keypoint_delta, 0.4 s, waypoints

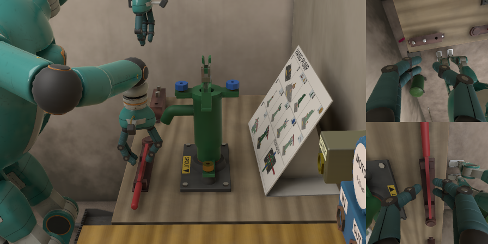R -137 684 1208, 1 100 0, -100 1 6, 22, tips 0 -20 145, 12 19 147, -12 19 147. L -144 504 1654, 0 100 1, -27 1 -96, 22, tips 0 20 145, 12 -19 147, -12 -19 147. Base. Camera 757, -2 44 90, 100 4 0

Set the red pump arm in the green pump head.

R498538501495500500504500499t500500500i500500500m500500500 L500500500499500496501500504t500500501i500500500m500500500 B500500500
